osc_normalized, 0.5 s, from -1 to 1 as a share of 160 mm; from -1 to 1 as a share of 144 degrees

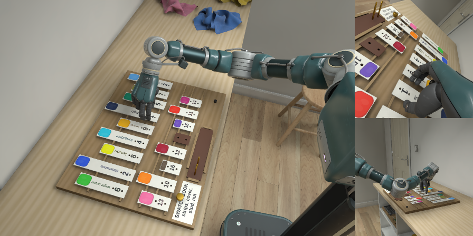R 600 -161 55, 0 0 -100, 10 100 0, 42, tips 15 18 124, 24 75 125, 6 75 125, -10 40 66, -21 39 60. Base. Camera 442 506 815, 6 -65 -75, -98 -17 7

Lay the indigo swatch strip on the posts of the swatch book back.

[0.024, -0.006, -0.126, -0.001, -0.001, 0.000, 0.12, 0.000, 0.000, 0.000, 0.000, 0.000, 0.000, 0.000, 0.000, 0.000, 0.000, 0.000, 0.000, 0.000, 0.000, 0.000, 0.000, 0.000, 0.000]
